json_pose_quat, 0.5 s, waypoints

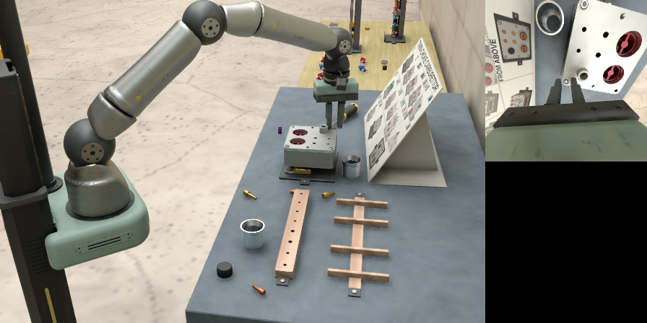R 679 -59 102, 0 0 -100, -93 36 0, 18. Base. Camera -150 -1234 746, 37 80 -47, 90 -44 -4
{"arm": {"position": [0.679, -0.059, 0.102], "rotation": [0.002, 0.565, -0.825, 0.001], "gripper": 0.018}, "base": [0.000, 0.000, 0.000]}

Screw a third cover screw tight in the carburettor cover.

{"arm": {"rotation": [0.001, 0.913, -0.407, 0.002]}}
